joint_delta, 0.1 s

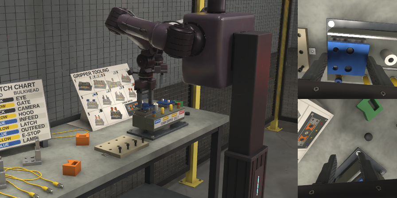R joints 105 42 -121 82 -70 14 -6, 551 -291 161, 0 0 -100, -70 -71 0, 38. L joints 102 -1 -117 89 -63 12 -1, 436 -52 132, 0 0 -100, -1 -100 0, 70. Torso joints 845. Base. Camera -738 1449 657, 59 -77 -25, -79 -61 1

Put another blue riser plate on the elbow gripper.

L495499497498503495500490 B500500500
